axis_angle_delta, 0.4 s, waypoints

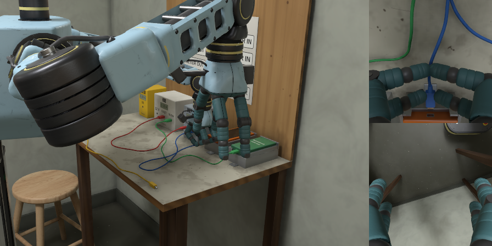R 353 -353 283, 0 0 -100, 0 100 0, 112, tips 19 -66 131, 19 66 131, -19 66 131, -19 -66 131. L 518 195 32, -2 -1 -100, -32 95 0, 0, tips 19 5 108, 19 -7 108, -19 -12 107, -19 12 107. Base. Camera 102 -947 520, 29 90 -32, 96 -29 2

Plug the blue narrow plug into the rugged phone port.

right position: 0.0 0.1 0.0; rotation: -0.71 -0.65 -0.28 0.1
left position: 1.0 0.4 -0.1; rotation: -0.87 -0.20 -0.44 0.6; thumb: 0.0 -0.6 -0.4; index: 0.0 0.9 -0.7; middle: 0.0 0.7 -0.4; ring: 0.0 -0.6 -0.4
base: 0.0 0.0 0.0
